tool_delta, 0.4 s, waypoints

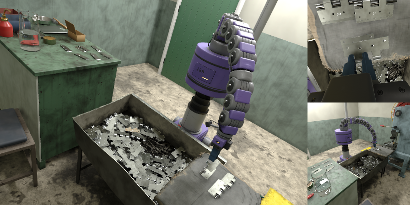R 448 639 707, 0 100 -10, -66 -8 -74, 17. Base. Camera 1344, 13 50 86, 97 -24 0

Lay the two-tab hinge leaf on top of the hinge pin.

R491483546500500498483 B500500500
